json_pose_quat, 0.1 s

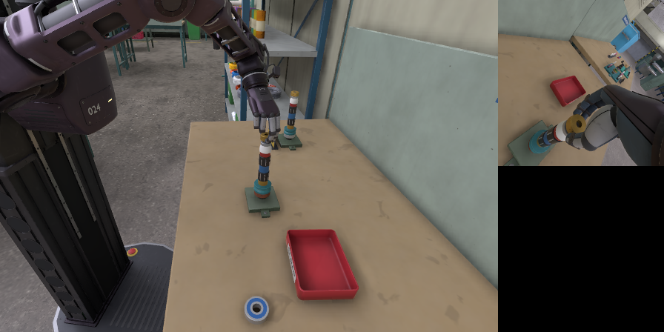R 513 48 218, 0 0 -100, 51 -86 0, 25, tips 12 18 105, 20 56 106, 5 56 106, -8 34 55, -18 32 50. Camera 521 -537 506, -7 83 -55, 99 11 3
{"arm": {"position": [0.513, 0.048, 0.218], "rotation": [0.001, 0.965, 0.262, 0.001], "gripper": 0.025, "thumb": [0.012, 0.018, 0.105], "index": [0.020, 0.056, 0.106], "middle": [0.005, 0.056, 0.106], "ring": [-0.008, 0.034, 0.055], "little": [-0.018, 0.032, 0.050]}}

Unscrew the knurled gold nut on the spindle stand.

{"arm": {"position": [0.512, 0.048, 0.218], "rotation": [0.001, 0.917, 0.398, 0.000], "gripper": 0.008, "thumb": [0.013, 0.036, 0.100], "index": [0.019, 0.047, 0.103], "middle": [0.004, 0.048, 0.102], "ring": [-0.008, 0.034, 0.052], "little": [-0.017, 0.032, 0.048]}}
